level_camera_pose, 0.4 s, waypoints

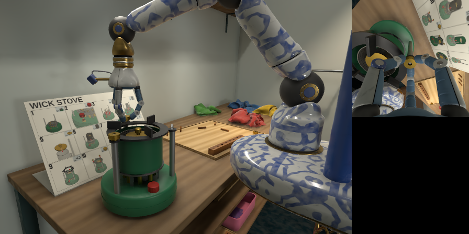R -156 170 659, -1 100 -1, 18 1 98, 21, tips 0 -19 146, 16 9 145, -16 10 145. Base. Camera 394, 0 25 97, 100 -1 0
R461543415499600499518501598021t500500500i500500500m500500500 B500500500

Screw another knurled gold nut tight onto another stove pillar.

R461543414499600499590501544007t500507497i491496496m508493495
